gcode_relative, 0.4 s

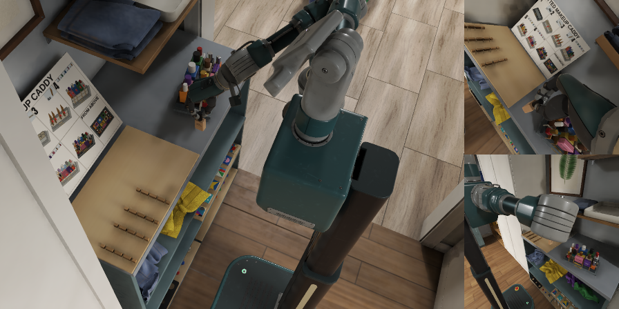R 378 -231 185, 2 0 -100, 92 38 2, 6, tips 15 37 124, 24 58 125, 6 59 125, -10 43 56, -22 42 51. Base. Camera 42 571 1321, 15 -52 -84, -93 -36 6

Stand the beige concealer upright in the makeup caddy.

G91 G1 X-0.1 Y-36.9 Z0.0 A0.3 B-0.5 C-15.9 S0.0
